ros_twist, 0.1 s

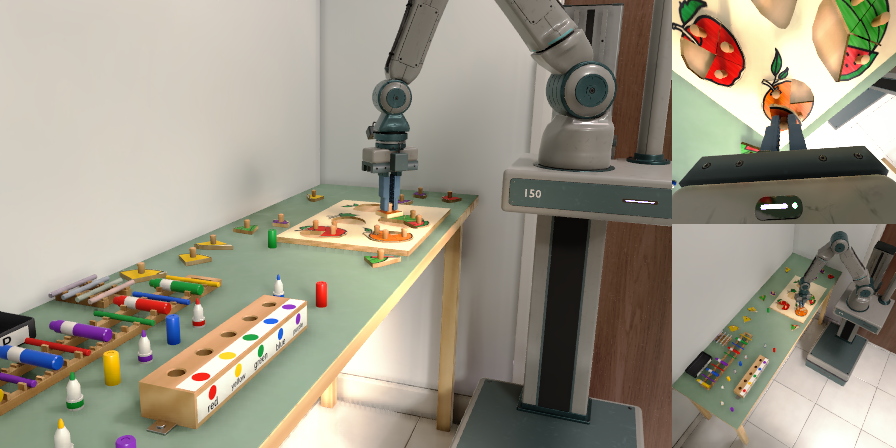R 241 -350 86, 0 0 -100, -77 63 0, 11. Base. Camera 1512 69 369, -89 -38 -24, -39 92 1

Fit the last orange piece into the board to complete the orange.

twist: {linear: {x: -0.102, y: 0.002, z: -0.078}, angular: {x: 0.01, y: -0.01, z: -0.61}}
gripper: {position: 0.000}
cmd_vel: {linear: {x: 0.000, y: 0.000}, angular: {z: 0.00}}
